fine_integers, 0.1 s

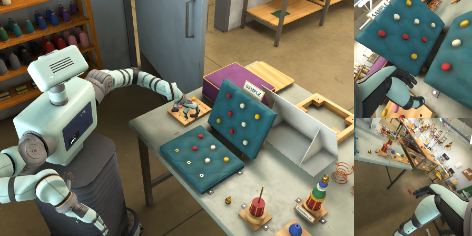R 403 -354 312, 0 0 -100, 100 0 0, 81, tips 13 -10 103, 18 89 104, 3 90 105. L 416 461 90, 1 0 -100, -78 -62 0, 32, tips 13 -17 104, 18 -61 106, 3 -62 105. Base. Camera 863 -737 1255, -30 67 -68, 92 40 -1
40317,-35399,31206,-22197,-22182,-3,8060,1259,-1033,10330,1784,8897,10428,338,8961,10529,41589,46129,9012,28282,-13665,100,3176,1260,-1709,10433,1799,-6116,10561,330,-6173,10543,0,0,0

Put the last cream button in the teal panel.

40281,-35418,31192,-22199,-22180,-2,8060,1258,-1031,10331,1785,8896,10429,337,8961,10529,39096,50820,8943,28891,-12443,-6,3153,1253,-1691,10442,1759,-6167,10522,338,-6193,10561,0,-9,2
